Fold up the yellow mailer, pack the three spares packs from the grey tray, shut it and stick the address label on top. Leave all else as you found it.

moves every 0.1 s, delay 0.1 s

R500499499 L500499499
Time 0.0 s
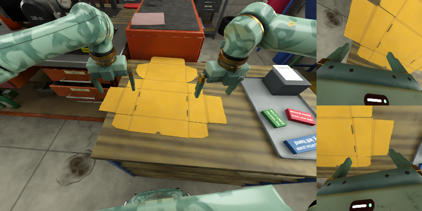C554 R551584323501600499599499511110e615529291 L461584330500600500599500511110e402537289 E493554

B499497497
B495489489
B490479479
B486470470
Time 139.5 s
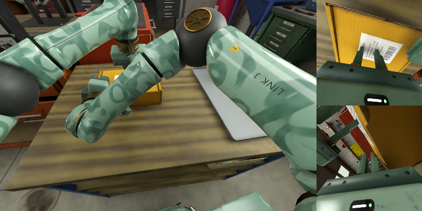C550 R451570340483518597473594478011e519522307 L476574348498600509401499488030e434534287 E484550

R509499494500500496500 L501499500
R518499487501500492500 L499492499
R526498485501500491500 L489489497499501499500
R532498487500500493500 L478492495
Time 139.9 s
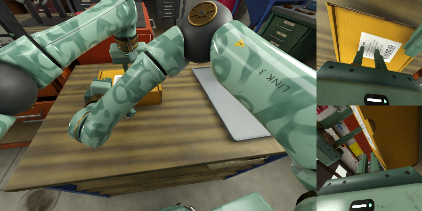C550 R456570336484518597480596478011e520520307 L475572347499600509401500488030e434533286 E484550

R543497493498500496500 L472497495498502499500
R553497499496500498500 L473500494497502500500
R559496502495500499500 L480503496
R560495502494500500500 L490507497
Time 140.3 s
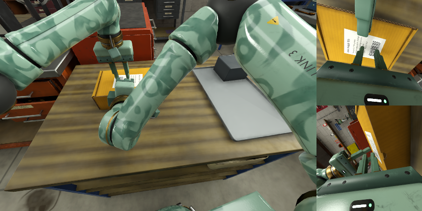C550 R476568334484523596486596475011e532513311 L464571346499600506400500490030e425533285 E484550

R559494503487504502500 L496510498
R558493504480508504500 L499510499
R557492504475510506500 L500506500
R556492503473511507500
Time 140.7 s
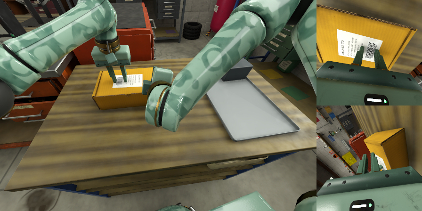C550 R501566336488543589480587455011e559506314 L462574345499600506400500491030e423535284 E484550

R555492504472511507500 L500500500499500500500
R553491504473511507500 L500495500
R550491503474510507500 L500491500
R545492502477509507500 L502490500
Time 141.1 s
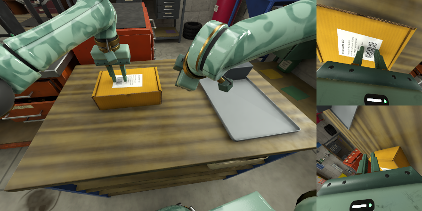C550 R524562337495574567463560430011e594507305 L462573345499600505400500491030e423534284 E484550

R535494501482507505500 L508494507
R525495501487505503500 L514499514500500500531
R513497501493503502500 L516500515
L514499512501500500540
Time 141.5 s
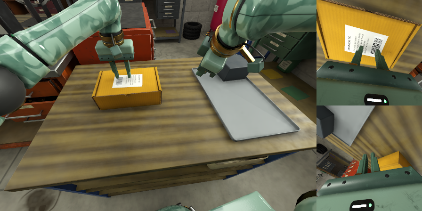C550 R537560338494588547452539421011e611512296 L466571349499600504400500491051e429532285 E484550

L508499506501500500523
hold
R500500500
L500500500
L500504500
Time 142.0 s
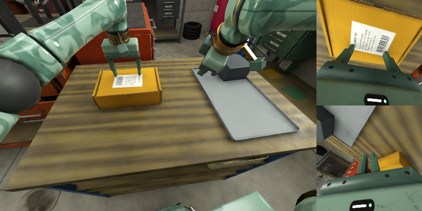C550 R538560338494588547452538421011e611512295 L469571352499600505400500491084e436532286 E484550

L500508499
L500509499
L500508499
L500505499
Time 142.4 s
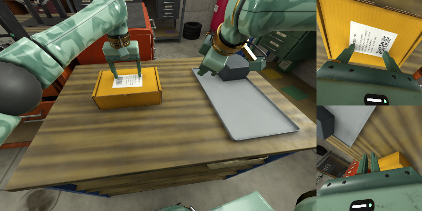C550 R538560338494588547452538421011e611512295 L469574352499600505400500491084e436534286 E484550

L500504499
L500498499
L500492497
L501489489
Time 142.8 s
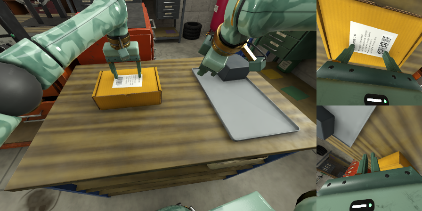C550 R538560338494588547452538421011e611512296 L469574352499600505400500491084e436534287 E484550

L502492479e477495496
L502497475
L502500476
L502503483
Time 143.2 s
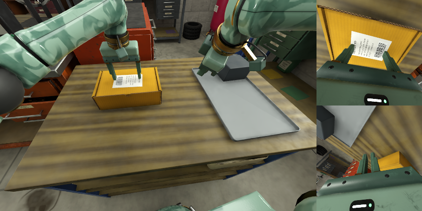C550 R538560338494588547452538421011e611512296 L470571345499600506400500491084e428532285 E484550

L501507491
L500510496
L500510498
L500506499
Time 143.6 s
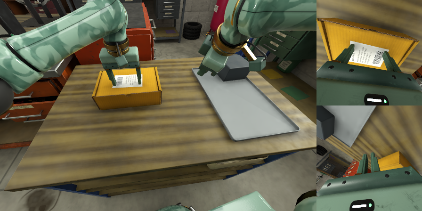C550 R538560338494588547452538421011e611512296 L470574340499600505400500491084e423534284 E484550

hold
hold
R500500500500500500540 L499494500
R500499500500500500540 L498484499500500500526
